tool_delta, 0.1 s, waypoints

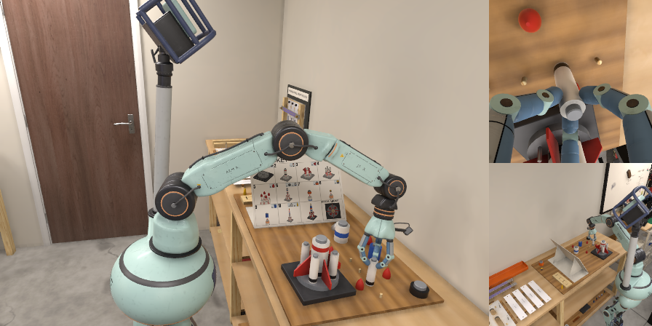R 426 637 863, -11 98 -19, -48 -22 -85, 20, tips 0 -18 146, 16 9 146, -16 9 146. Base. Camera 1595, 1 34 94, 100 -2 0

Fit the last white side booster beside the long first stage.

R500502490500500500485t500515493i480488489m520489488 B500500500
